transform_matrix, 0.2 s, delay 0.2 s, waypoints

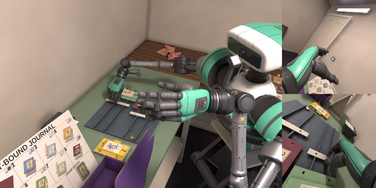R 417 -577 39, 1 0 -100, 71 71 1, 2, tips 15 34 124, 16 59 125, 6 43 74, -10 40 66, -21 39 60. L 500 179 610, 73 -67 -11, -68 -70 -22, 96, tips 15 12 123, 21 -106 124, 4 -106 125, -13 -107 122, -28 -104 102. Base. Camera 708 705 979, -27 -79 -56, -96 28 6
right matrix: -0.708 0.706 0.015 0.417 0.706 0.708 0.003 -0.577 -0.008 0.013 -1.000 0.039; gripper: 0.002; thumb: 0.015 0.034 0.124; index: 0.016 0.059 0.125; middle: 0.006 0.043 0.074; ring: -0.010 0.040 0.066; little: -0.021 0.039 0.060
left matrix: -0.076 -0.677 0.732 0.500 -0.237 -0.701 -0.673 0.179 0.969 -0.224 -0.107 0.610; gripper: 0.096; thumb: 0.015 0.012 0.123; index: 0.021 -0.106 0.124; middle: 0.004 -0.106 0.125; ring: -0.013 -0.107 0.122; little: -0.028 -0.104 0.102
base: 0.000 0.000 0.000

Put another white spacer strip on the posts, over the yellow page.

right matrix: -0.714 0.700 0.014 0.417 0.700 0.714 0.000 -0.577 -0.010 0.010 -1.000 0.037; gripper: 0.000; thumb: 0.015 0.038 0.124; index: 0.016 0.055 0.125; little: -0.021 0.039 0.059
left matrix: -0.080 -0.675 0.734 0.500 -0.234 -0.703 -0.672 0.179 0.969 -0.225 -0.102 0.610
